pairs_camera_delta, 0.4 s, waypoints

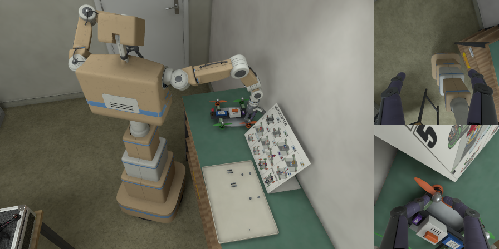R 401 -30 1624, 2 66 75, -75 51 -43, 27, tips 0 -22 146, 0 21 146. L -358 -425 1726, 1 66 75, 97 17 -17, 126, tips 0 75 146, 0 -74 147. Base. Camera 1293, -1 -66 -75

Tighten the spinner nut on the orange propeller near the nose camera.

R: position x=+0 y=+1 z=+1 rotation rx=-0.6 ry=-35.1 rz=-39.3 grip=+1 thumb thumb_x=+0 thumb_y=+1 thumb_z=+0 index index_x=+0 index_y=+0 index_z=+0 | L: position x=+0 y=+0 z=+0 | base forward=+0 left=+0 turn_left=+0.0
